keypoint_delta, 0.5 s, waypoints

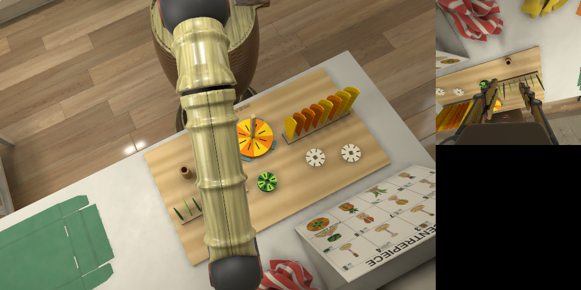R -36 815 72, -6 95 30, -98 0 -19, 52. Camera 1028, -8 94 34, 100 8 0

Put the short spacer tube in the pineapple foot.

R499639500
